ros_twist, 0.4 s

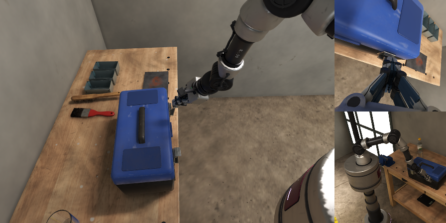R 646 -50 164, 59 16 -79, 70 -59 40, 0. Camera 230 363 807, 49 -41 -77, -69 -72 -6

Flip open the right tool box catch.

twist: {linear: {x: -0.039, y: -0.051, z: -0.055}, angular: {x: 0.00, y: 0.00, z: 0.00}}
gripper: {position: 0.000}
